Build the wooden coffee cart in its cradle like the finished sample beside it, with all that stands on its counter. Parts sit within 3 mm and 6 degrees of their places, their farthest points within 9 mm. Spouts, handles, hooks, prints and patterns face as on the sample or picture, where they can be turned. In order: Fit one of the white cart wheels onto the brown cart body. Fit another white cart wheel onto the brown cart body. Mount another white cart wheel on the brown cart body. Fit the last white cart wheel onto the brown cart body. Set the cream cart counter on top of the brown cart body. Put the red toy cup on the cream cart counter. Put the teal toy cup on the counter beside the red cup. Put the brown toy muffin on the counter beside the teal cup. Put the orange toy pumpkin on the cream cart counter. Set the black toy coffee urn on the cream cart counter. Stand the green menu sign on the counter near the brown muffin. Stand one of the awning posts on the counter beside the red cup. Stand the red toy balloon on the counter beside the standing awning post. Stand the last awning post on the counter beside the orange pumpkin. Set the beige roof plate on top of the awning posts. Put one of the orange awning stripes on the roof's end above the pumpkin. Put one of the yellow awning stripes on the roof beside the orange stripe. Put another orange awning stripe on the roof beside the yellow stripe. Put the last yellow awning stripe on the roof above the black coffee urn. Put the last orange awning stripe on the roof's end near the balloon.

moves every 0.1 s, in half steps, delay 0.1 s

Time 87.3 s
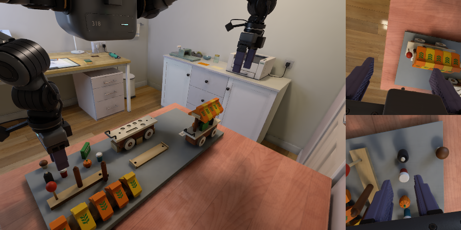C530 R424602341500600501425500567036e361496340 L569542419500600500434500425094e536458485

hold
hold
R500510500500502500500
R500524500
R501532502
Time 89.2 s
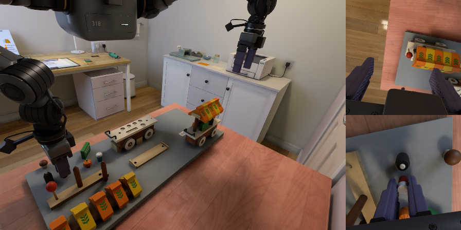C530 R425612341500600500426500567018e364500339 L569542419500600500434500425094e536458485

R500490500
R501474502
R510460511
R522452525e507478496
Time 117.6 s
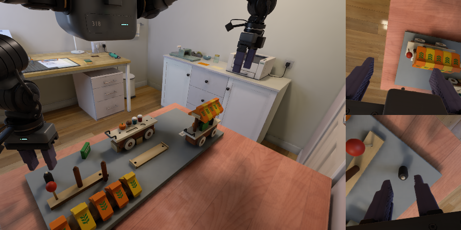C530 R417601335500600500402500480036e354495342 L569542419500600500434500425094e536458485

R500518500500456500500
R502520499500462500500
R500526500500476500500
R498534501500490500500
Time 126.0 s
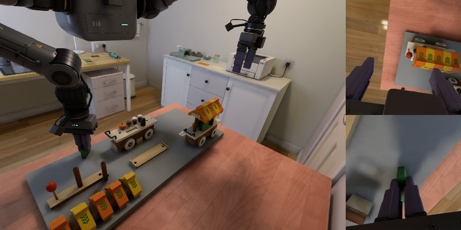C530 R430610365500600500400500497011e374500338 L569542419500600500434500425094e536458485

hold
R500496500
R501482502
R504466503500498500500
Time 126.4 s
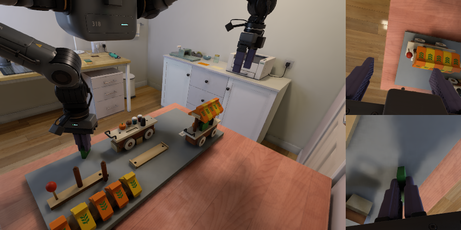C530 R430609365500600500400500497010e374500338 L569542419500600500434500425094e536458485

R508456503500488500500
R513452504498476501500
R520452512500460500500
R528450515500448500500e528472497
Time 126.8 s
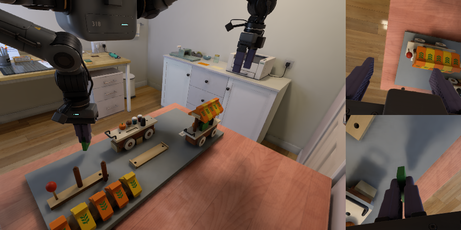C530 R433599366501600499401500484010e374496337 L569542419500600500434500425094e536458485

R531450516501444502500e537464497
R532452515501444502500
R532460515500444500500
R532468517500444500500
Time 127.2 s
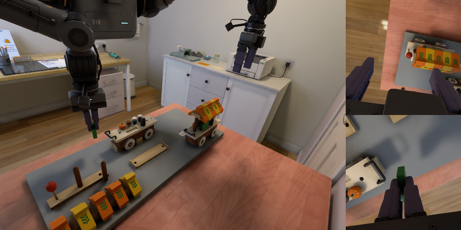C530 R440587370500600500420500440010e382489337 L569542419500600500434500425094e536458485

R532476517500444500500
R530486514500444500500
R529492512500444500500e536486504
R530494514502444499500e534486505
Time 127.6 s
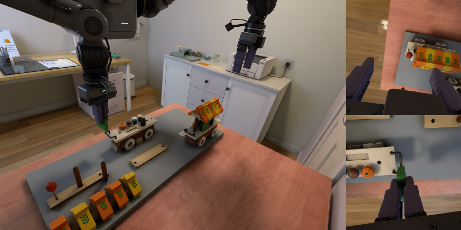C530 R447584373500600500453500412010e390485338 L569542419500600500434500425094e536458485

R531494516502444499500
R531494516500444500500
R531496516500444500500
R531496516500444500500
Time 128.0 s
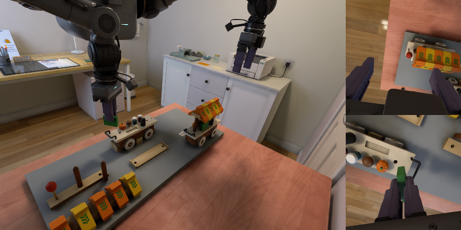C530 R452583377500600500489500401010e396484339 L569541419500600500434500425094e536458485

R532498515500442500500
R532498515499442498500e537486510
R531500516500444500500
R528500515500444500500
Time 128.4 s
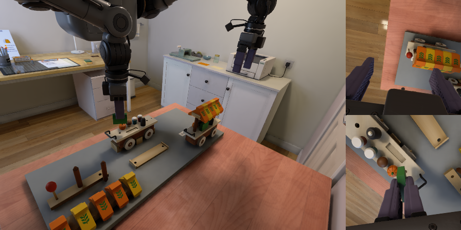C530 R459582380500600500532500405010e405482341 L569542419500600500434500425094e536458485

R528502515502444499500
R525506514502446499500
R522518511500454500500
R519530510500466500500
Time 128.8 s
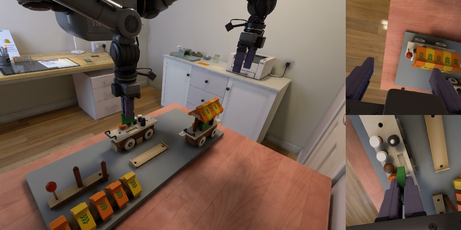C530 R465583383500600501568501426010e412481343 L569542419500600500434500425094e536458485

R513538507500482500500
R505540502
R500526500
hold
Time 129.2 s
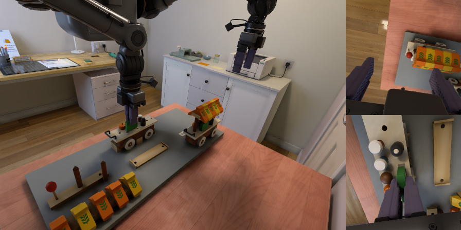C530 R467591384500600501576501435010e417486345 L569542419500600500434500425094e536458485

hold
R500500500
hold
R502504499
R502508499
R500514500
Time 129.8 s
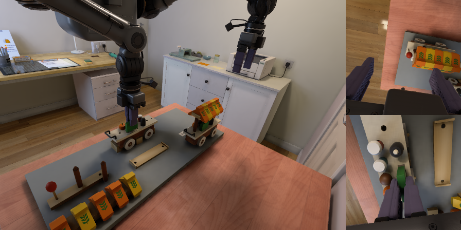C530 R468592384500600501576500435010e417486345 L569542419500600500434500425094e536458485

R498516501
R498512501
hold
hold
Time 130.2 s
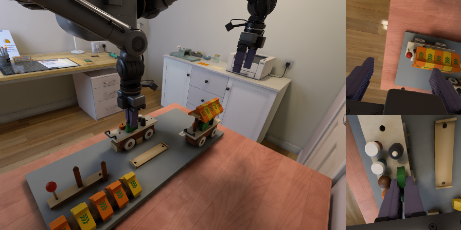C530 R468594384500600501576501435010e418488345 L569541419500600500434500425094e536458485

R498506501500500500510
R498506501500500500507
hold
hold
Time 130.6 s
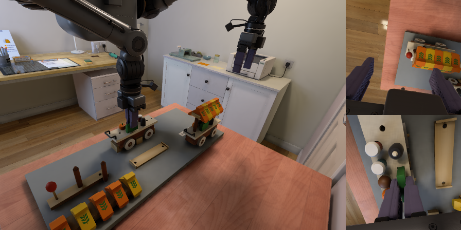C530 R468594384500600501576501435010e418488345 L569542419500600500434500425094e536458485

hold
hold
R500496500
R500482500e498482501
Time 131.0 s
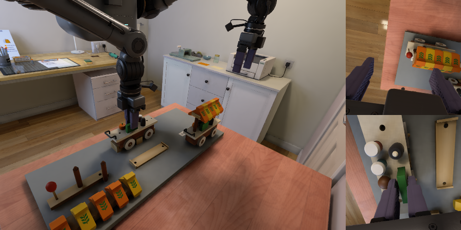C530 R467595385500600501576501435017e418488345 L569542419500600500434500425094e536458485

R500468496500502500500
R497464486500510500500
R494470476500522500512
R491482464500536500500
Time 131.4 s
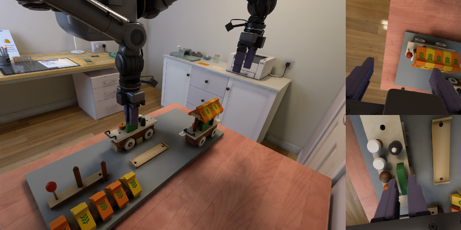C530 R467589383500600501574501432017e416484344 L569541419500600500434500425094e536458485

R489492456500548500500
R488498450500552500500
R487500448500552500500
R487502448500552500500
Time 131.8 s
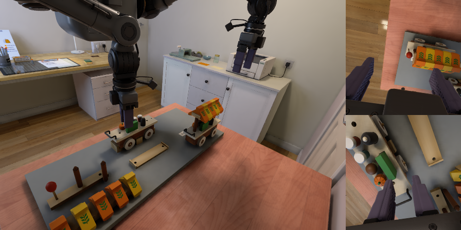C530 R465587374500600501548501412029e408484341 L569542419500600500434500425094e536458485

R487502448498552501500e469502492
R487504448498552501500e471502492
R487504448500552500500e469504493
R486504447500554500500
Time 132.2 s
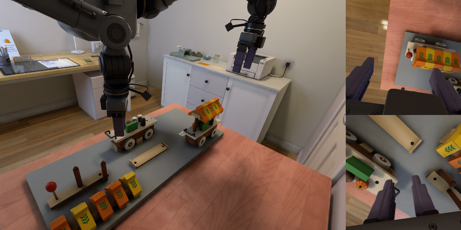C530 R462587363500600500509500400029e401485339 L569541419500600500434500425094e536458485

R486504447500554500500
R488504447500552500500
R487504448498552501500
R487504448498552501500
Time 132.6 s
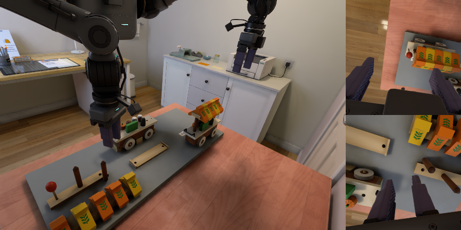C530 R460588351500600501469501405029e394487338 L569542419500600500434500425094e536458485

R489504452500548500500
R490502463500538500500
R492502472500528500500
hold
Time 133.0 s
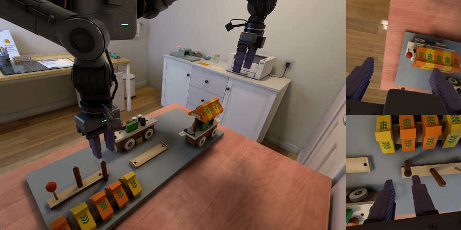C530 R457589341500600500438500422029e390489337 L569542419500600500434500425094e536458485

hold
hold
R500500500
R500500500500504500500
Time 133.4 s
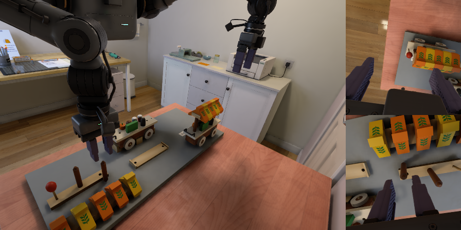C530 R457589339500600500433500426029e390490337 L569542419500600500434500425094e536458485

R500502500500514500500
R500506500500528500500
R500508500500540500500e503506501
R500510500500548500500e499504498
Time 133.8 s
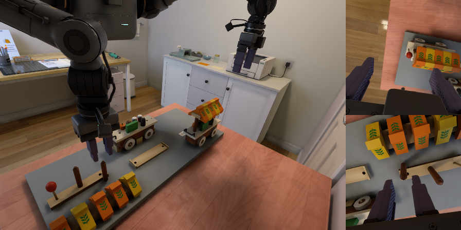C530 R457590339500600501425500434029e390490337 L569542419500600500434500425094e536458485

R500510500498552501500
R500510500498554501500
R500510500500554500500
R498512501500548500500
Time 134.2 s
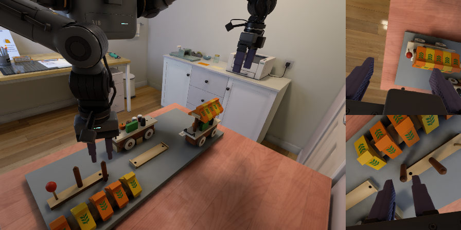C530 R457592339500600500406500467029e390492337 L569542419500600500434500425094e536458485

R500518500500536500500
R500526500500522500500
R500534500
R500538500
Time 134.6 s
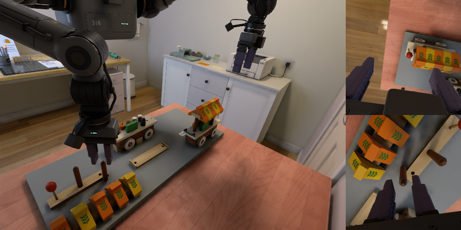C530 R456596339500600500400500494029e390496337 L569542419500600500434500425094e536458485

R500538500
R500530500499500498470
R500516500
R500504500500500500500
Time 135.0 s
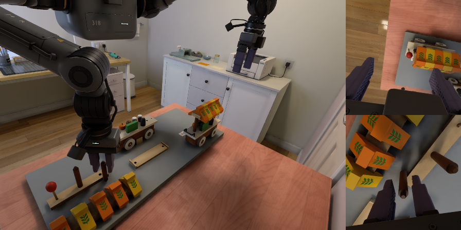C530 R457603339500600500400500495029e392500338 L569542419500600500434500425094e536458485

hold
hold
hold
R500496500
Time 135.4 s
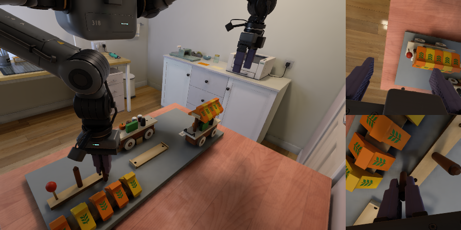C530 R457604339500600500400500495012e392500338 L569542419500600500434500425094e536458485

R501480502e499486498
R502466508500502500500e499476498
R507456517500506500500
R515450533500512500500
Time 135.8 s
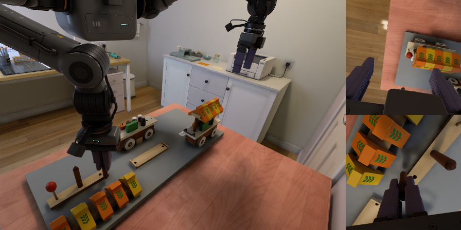C530 R457600340500600500400500496012e392497337 L569542419500600500434500425094e536458485

R521452559500520500500
R528450576500526500500e529480503 Le498500501
R532450583501530502500e544466506
R532450583501530502500e553448511
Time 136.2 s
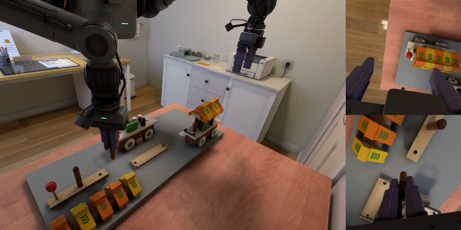C530 R461589351500600500400500510012e394493338 L569542419500600500434500425094e536458485

R529450582501528502500e556434516
R530452584502530499500e556442521
R532458587502532499500e557460522
R533466589500532500500e564464528
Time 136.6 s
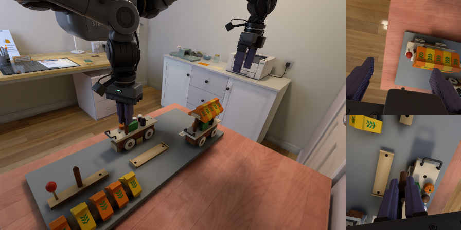C530 R467578370500600500405500532012e406481341 L569541419500600500434500425094e536458485

R534480591501532502500e570478531
R535492593501532502500e574494534
R536500596502534499500e574498538
R533512584502532499500e570488545
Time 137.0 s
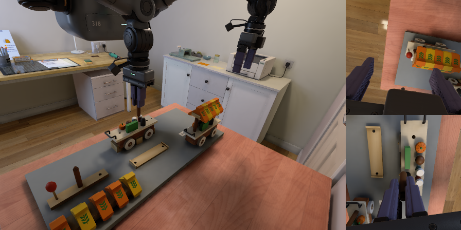C530 R475573393499600500417500556012e426476351 L569542419500600500434500425094e536458485

R521536557500520500500
R509552527500510500500
R503552510
R501540502
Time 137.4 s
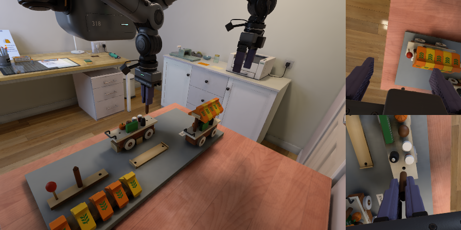C530 R479580403499600500425499567012e434478356 L569541419500600500434500425094e536458485

R500522500
hold
hold
hold
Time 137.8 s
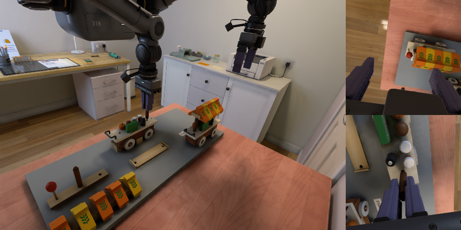C530 R479586404500600500426499567012e435482356 L569542419500600500434500425094e536458485

hold
R499502498
R501506497499500498500
R501512497
R500514500
R498516501
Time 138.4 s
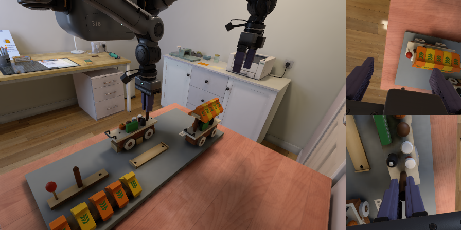C530 R479587403500600500426500567012e435483356 L569542419500600500434500425094e536458485

R496520502
R494524501
R494524501
R494522501
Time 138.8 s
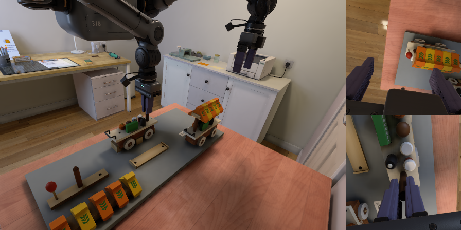C530 R479589403501600500426501567012e435485356 L569541419500600500434500425094e536458485

hold
hold
hold
R496512500
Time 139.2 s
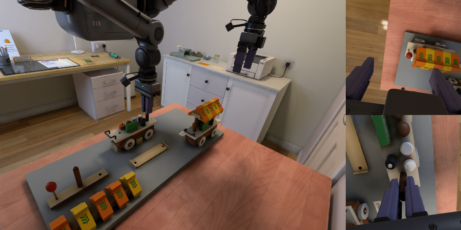C530 R479589403501600500426500567012e435485356 L569542419500600500434500425094e536458485

R498504501500500500512e505494506
R500502500e505494506
hold
hold
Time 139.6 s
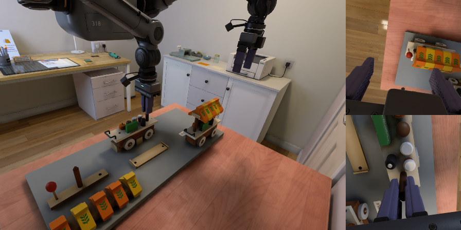C530 R479589403501600500426500567012e436484356 L569542419500600500434500425094e536458485

hold
hold
R500496500
R500480500
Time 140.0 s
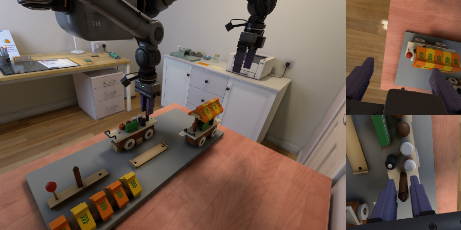C530 R479589403500600500426500567024e435484356 L569541419500600500434500425094e536458485

R499462498
R495444491
R487438480499500503514
R471462452
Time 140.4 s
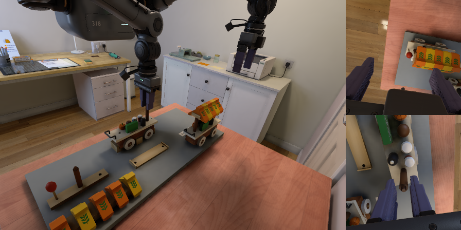C530 R479582403501600500426501567024e433479355 L569541419500600500434500425094e536458485

R455496426500500500500e426490457
R448514412e420500458
R448516412e416506460
R449514414e417508466
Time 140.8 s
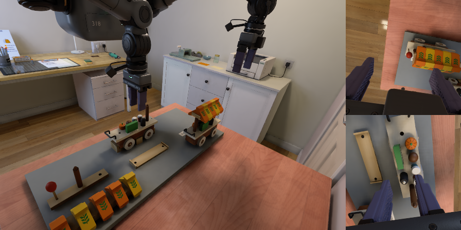C530 R470578388500600500426500567038e419476347 L569542419500600500434500425094e536458485

R449516414e418506473
R449516414e422504480
R449514414
R449514414
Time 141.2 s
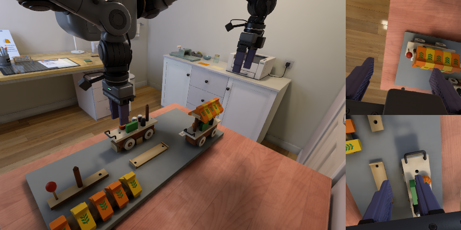C530 R459581369500600500426500567038e401477341 L569542419500600500434500425094e536458485

R449516414
R449516414e424526492
R449514414e433528497
R449514414e444520500
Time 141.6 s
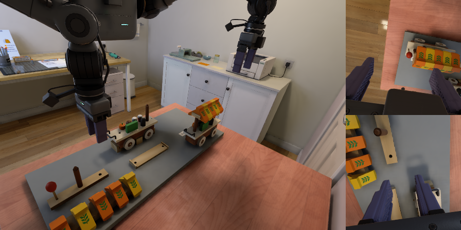C530 R448584350500600500426500567038e384481338 L569542419500600500434500425094e536458485

R450514413500500500500
R450516416e450522503
R450514420e457522504
R462510436
